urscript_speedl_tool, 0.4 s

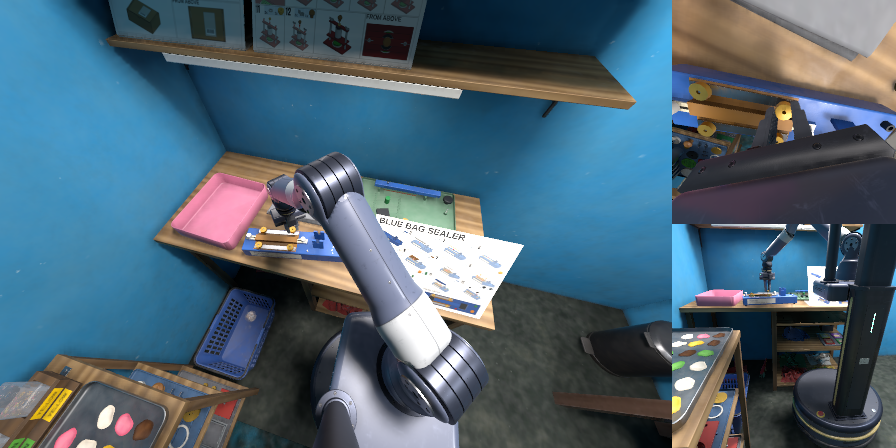R -167 725 468, -1 100 0, 91 1 41, 22. Base. Head 14 56. Camera 1605, 0 83 56, 100 0 0

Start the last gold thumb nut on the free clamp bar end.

speedl(in_tool([0.000, 0.000, 0.013, 0.00, 0.00, 0.00]), a=5)
rq_move(255)
set_base([0.000, 0.000, 0.000])
set_head([0.00, 0.00])
